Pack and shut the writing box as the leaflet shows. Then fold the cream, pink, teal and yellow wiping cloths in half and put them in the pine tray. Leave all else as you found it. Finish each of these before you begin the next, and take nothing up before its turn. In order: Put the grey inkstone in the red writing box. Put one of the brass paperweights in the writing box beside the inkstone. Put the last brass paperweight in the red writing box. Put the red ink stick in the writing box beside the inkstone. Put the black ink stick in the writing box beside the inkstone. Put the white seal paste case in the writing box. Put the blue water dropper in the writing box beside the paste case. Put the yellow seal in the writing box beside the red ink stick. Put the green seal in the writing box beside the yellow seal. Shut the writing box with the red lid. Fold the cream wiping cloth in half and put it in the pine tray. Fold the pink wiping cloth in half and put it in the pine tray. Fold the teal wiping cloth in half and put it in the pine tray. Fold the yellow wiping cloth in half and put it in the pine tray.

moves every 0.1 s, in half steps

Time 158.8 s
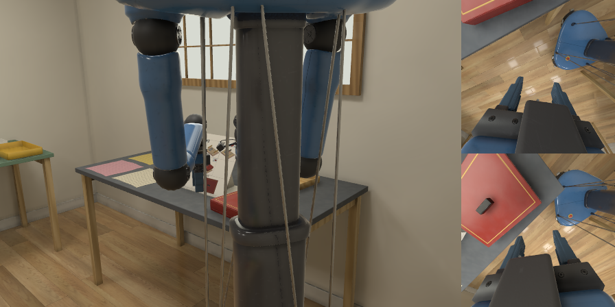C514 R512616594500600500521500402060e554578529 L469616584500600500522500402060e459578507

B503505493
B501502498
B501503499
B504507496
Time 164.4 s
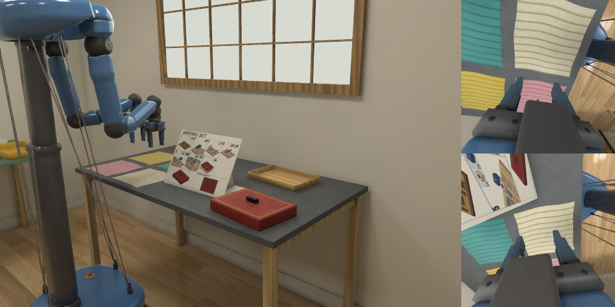C514 R400616756500600500429500429060e369578685 L369617787500600500430500429060e299578754

B507512494
B505508496
B502505498
hold
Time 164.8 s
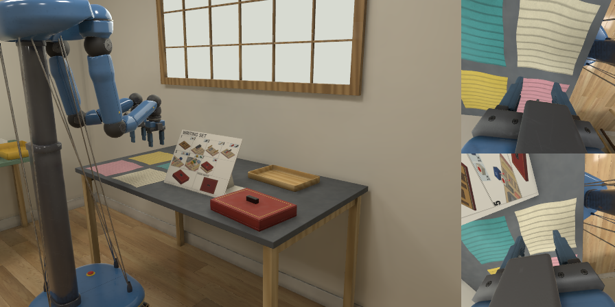C514 R400616759500600500428500430060e367578689 L369617791500600500429500430060e298578759

hold
hold
hold
hold
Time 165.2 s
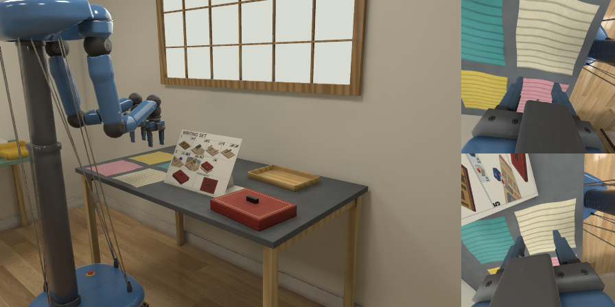C514 R399616759500600500428500430060e367578689 L369616790500600500429500430060e298578758

hold
R497506500 L497506500
R496514495 L496514495
R494526492 L493524490
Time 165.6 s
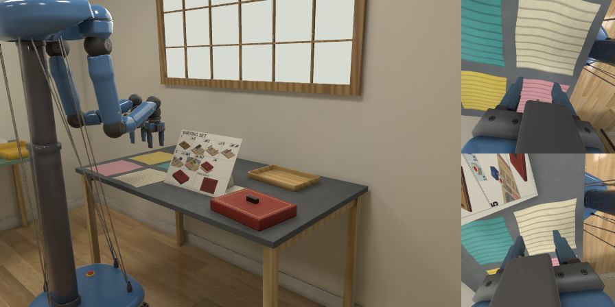C514 R399618759500600500428500430060e367578688 L368618790500600500429500430060e297578758

R491538489500498500500 L489536489500498500500
R486552485 L486552485
R483564485500498500500 L484564482500498500500
R485570487500496500500 L483570481500498500500
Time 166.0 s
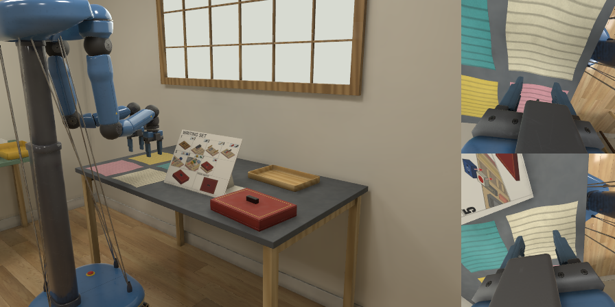C514 R396631755500600500430499429060e364578683 L365631786499600500430500429060e292579756

R487570487 L485570484
R490570487 L487570487499498498500
R491570489 L491570492
R494572495 L494572495
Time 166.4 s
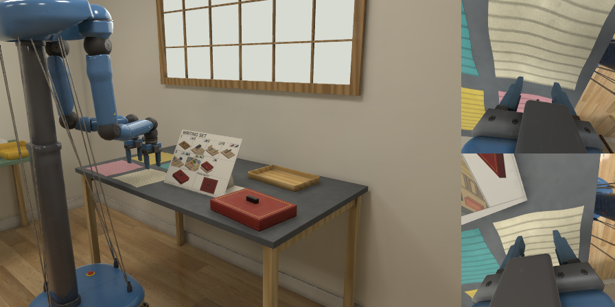C514 R394645753500600500430499428060e363579680 L363645784500600500431500428060e289579754

R499570498 L498570497
R500558500 L499560498
R500546500 L500546500
R500530500 L500530500
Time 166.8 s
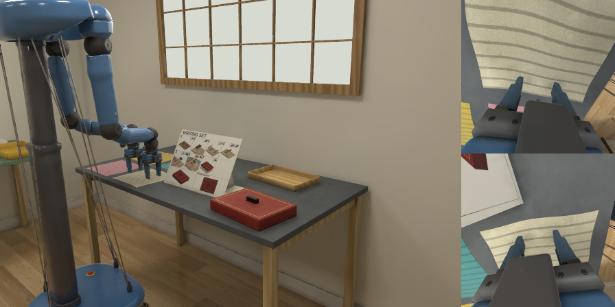C514 R394658753500600500430500428060e364579682 L362658783500600499431500428060e291579755

R500518500 L500516500
L500506500
hold
L500500500
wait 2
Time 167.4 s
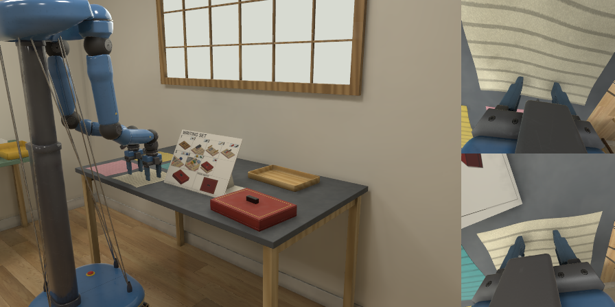C514 R394661753500600500430500428060e364579683 L362661784500600500431500428060e291579755

hold
hold
L500498497
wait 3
R500502500 L500502500
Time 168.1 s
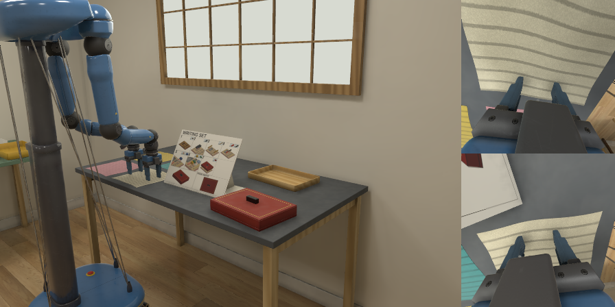C514 R394661753500600500430500428060e364579683 L362661783500600500431500428060e291579755

R500504500 L500504500
R500504500 L500504500
R500504500 L500504500
R500504500 L500506500
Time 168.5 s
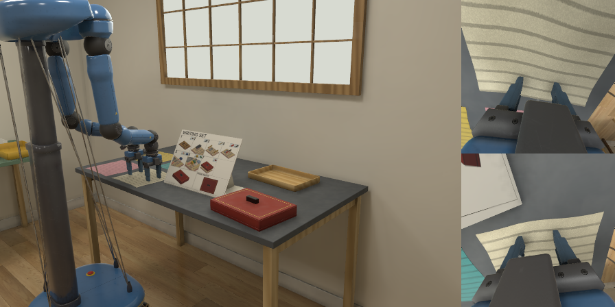C514 R394662753500600500430500428060e364579683 L362662783500600500431500428060e292579755

R500504500 L500506500
R500504500 L500504500
R500506500 L500504500
R499506498 L500506500
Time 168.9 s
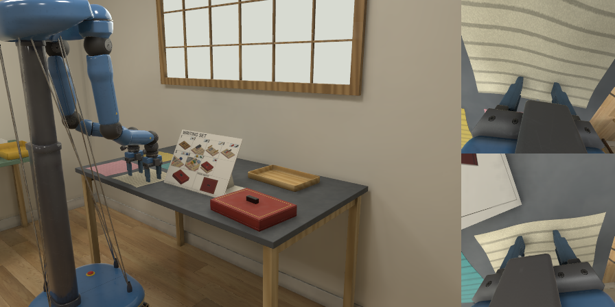C514 R394663753500600500430500428060e364578684 L362663783500600500431500428060e292579756

R499504498
R499506498500498500500 L499506498
hold
hold
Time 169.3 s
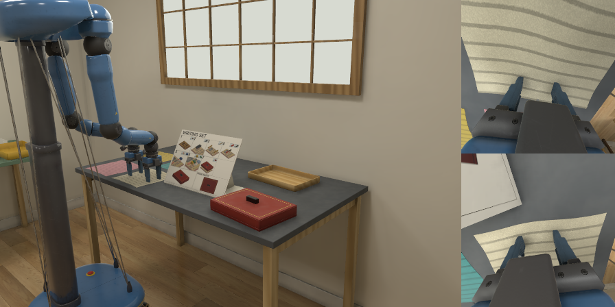C514 R394663753500600500431500428060e364578684 L362663783500600500431500428060e292578756

R499506498500500500493 L499506498500500500492
R499504498
hold
R499504498500500500504 L500504500
hold
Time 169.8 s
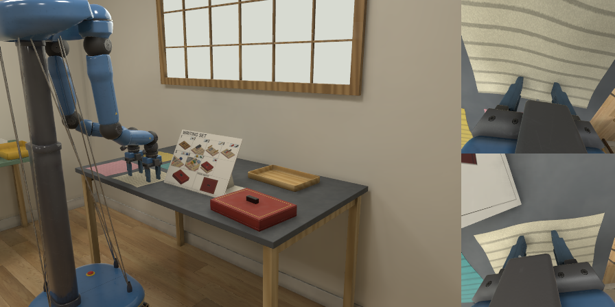C514 R394663753500600500431500428053e364579683 L363663783500600500431500428060e292579756

hold
hold
hold
R500506500500500500492 L499506498500500500493
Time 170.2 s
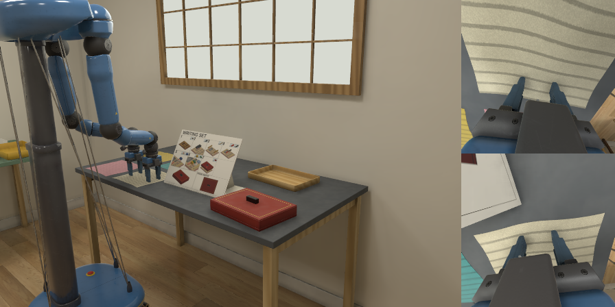C514 R394663753500600500431500428053e364578683 L363663783500600500431500428047e292579756

hold
R500504500
L498504501
hold
hold
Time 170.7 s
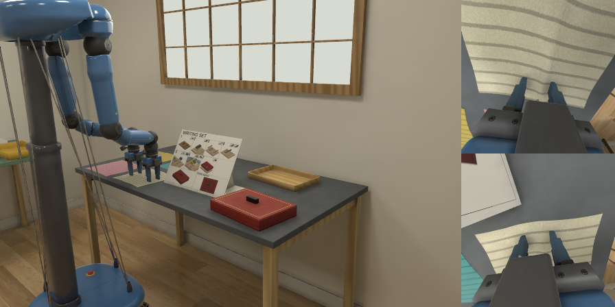C514 R394663753500600500431500428046e364578684 L362663783500600500430500428046e292579755

R500504500500500500492 L500506500500500500492
hold
hold
hold
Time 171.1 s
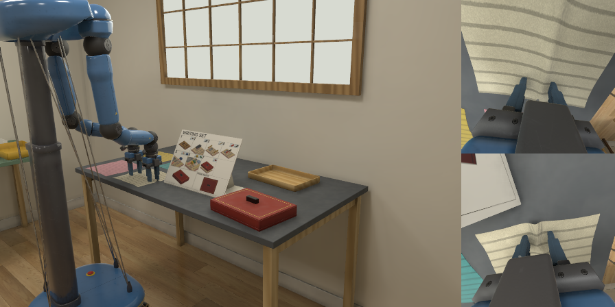C514 R394663753500600500431500428038e364578684 L362663783500600500430500428046e292579756

L498504501
hold
R500506500500500500493 L500506500500498500493
hold
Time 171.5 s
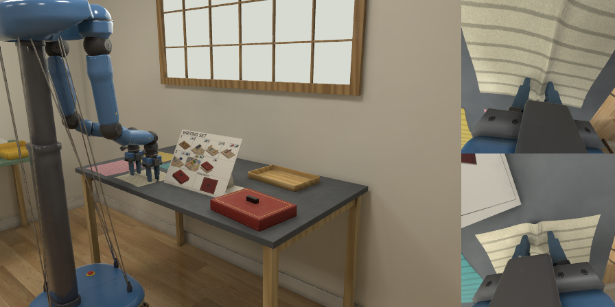C514 R394663753500600500431500428038e364578684 L362663783500600500431500428032e292579756

R502504499
R503504500500500500504 L500504500
hold
L500506500
R500504500500500500493 L500506500500500500492
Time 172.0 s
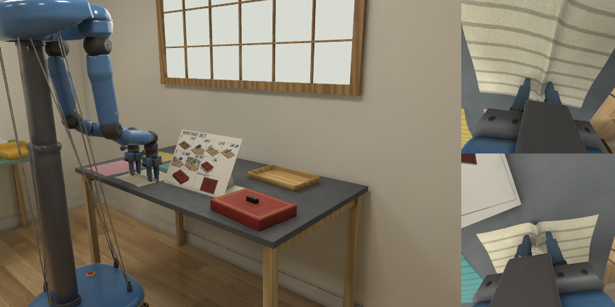C514 R394663753500600500431500428032e364578684 L362663783500600500431500428032e292579756

hold
R501504502500500500492
hold
R502506499
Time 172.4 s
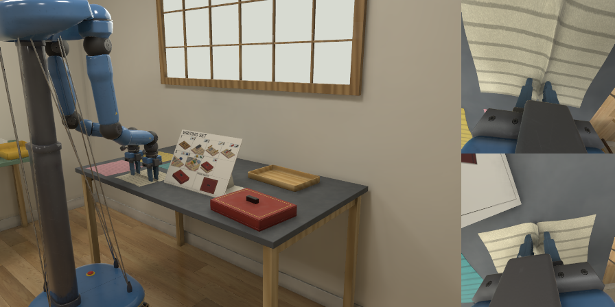C514 R394663753500600500431500428025e364578684 L362663783500600500431500428025e292579756

L498504501
R502504499500500500492 L498504501500500500492
L500506500
hold
hold
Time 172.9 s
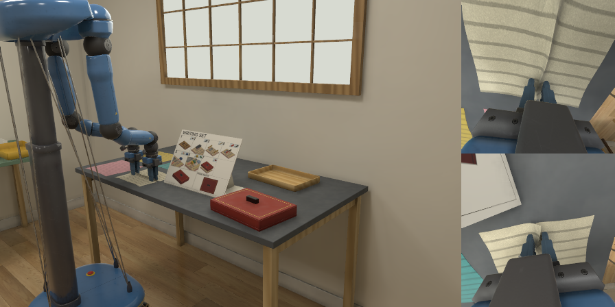C514 R394663753500600500431500428017e364578684 L362663783500600500431500428017e292579755

R500504500500500500493 L500506500500500500493
hold
R500506500
hold
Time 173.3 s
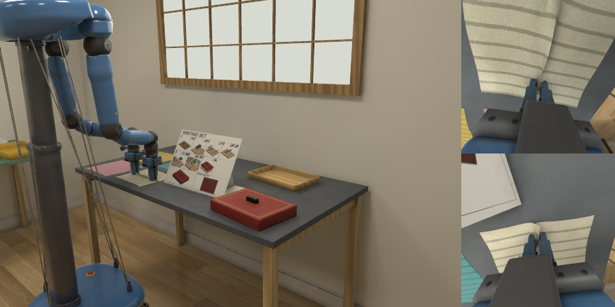C514 R394663753500600500431500428011e364578684 L362663783500600500431500428011e292579755

R500504500500500500494 L501504502500500500494
R500504500500500500494 L501506502498500501494
hold
R502506499
L501504502
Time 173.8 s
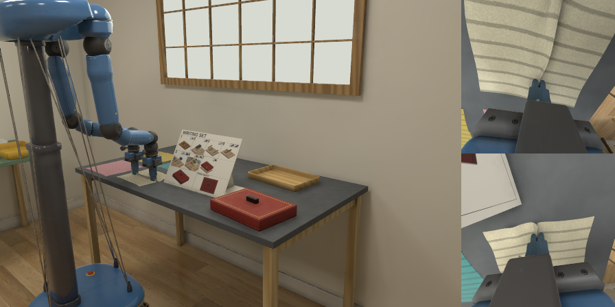C514 R394663753500600500431500428002e364578683 L362663783500600500431500428002e292579756

hold
L501506502
R502504499
hold
hold
R500506500
hold
L500504503
hold
R502504499 L501506502
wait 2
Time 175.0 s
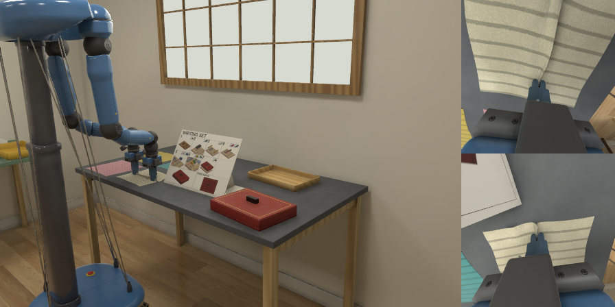C514 R394663753500600500431500428002e364578684 L362663783500600500431500428002e292579756

hold
R500506500
hold
hold
R502504499
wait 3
R500506500 L500504503
hold
L501506502
R502504499
hold
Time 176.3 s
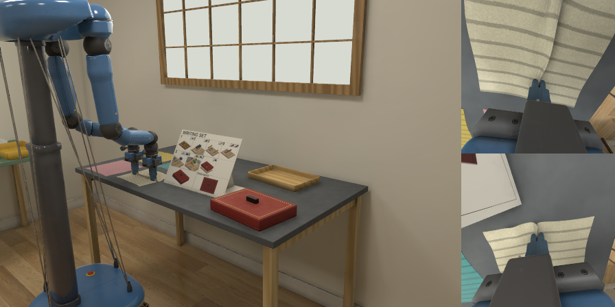C514 R394663753500600500431500428002e364578684 L362663783500600500431500428002e292579756

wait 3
R500506500
hold
hold
R502504499
hold
hold
L501504502
hold
R500506500 L500506503
hold
hold
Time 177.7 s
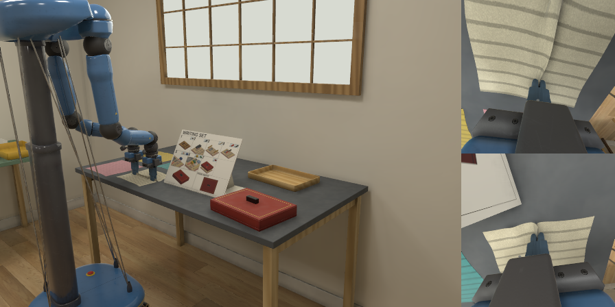C514 R394663753500600500431500428002e364578684 L362663783500600500431500428002e292579756

R502504499
hold
hold
hold
R502506499
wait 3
R502504499
hold
hold
R500500500 L500502503
R502496499 L500496503
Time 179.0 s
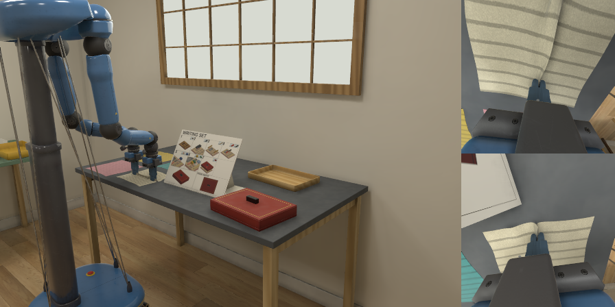C514 R394663753500600500431500428002e364579683 L362663783500600500431500428002e292579756

R502486499 L501486502
R499476498 L500476500502500499500
R498472497 L497472500
R499472498 L497472500
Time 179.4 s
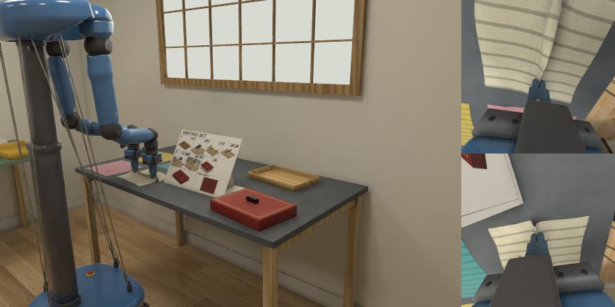C514 R394658753500600500431500428002e364579682 L362659783500600500431500428002e290579755

R500474497 L501472502
R502476499498500501500 L501474502
R501482502 L500482500
R501488502 L500490500
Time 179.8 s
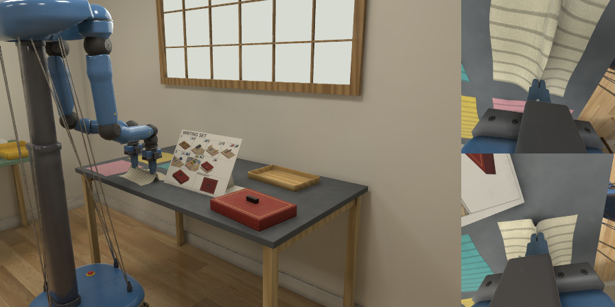C514 R394654753500600500431500428002e363579681 L362653783500600500431501428002e289579754

hold
hold
hold
hold
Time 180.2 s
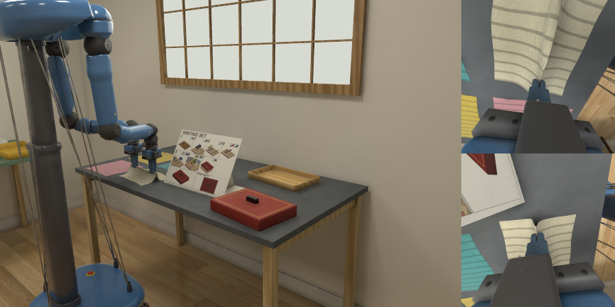C514 R394653753500600500431499428002e363579681 L362653783500600500431500428002e289579754

R500494500 L498494501
R500486500 L498486501
R500474500 L500474500
R500462500 L499462498
